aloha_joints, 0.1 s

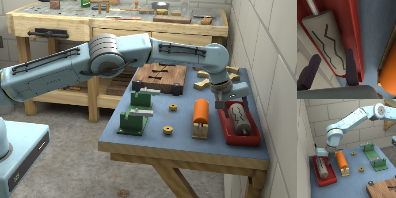R joints -7 64 30 41 -54 71 -86, 798 208 48, 34 5 -94, -94 -9 -34, 52. Torso joints 459. Camera 683 -867 571, -12 90 -42, 99 15 3
[-0.127, 1.121, 0.521, 0.722, -0.939, 1.233, -1.493, 0.73, 0.459]

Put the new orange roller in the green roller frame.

[-0.093, 1.008, 0.535, 0.905, -0.950, 1.153, -1.378, 0.73, 0.460]
